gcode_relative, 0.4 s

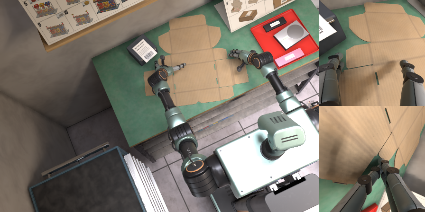R 601 -214 832, 60 22 -77, 67 39 63, 0, tips 0 20 143, 12 23 157, -12 23 157. L 709 111 855, 50 -42 -76, -53 -84 12, 126, tips 0 75 145, 12 -74 147, -12 -74 147. Base. Camera -19 261 2571, 30 0 -95, -41 -90 -13

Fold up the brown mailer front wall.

T1 G91 G1 X-1.2 Y0.4 Z-10.1
T1 M100 (thumb) 0.0 0.3 -1.7
T1 M100 (index) 0.0 1.4 0.3
T1 M100 (middle) 0.0 1.4 0.3
T2 G91 G1 X-1.5 Y-0.1 Z-9.8
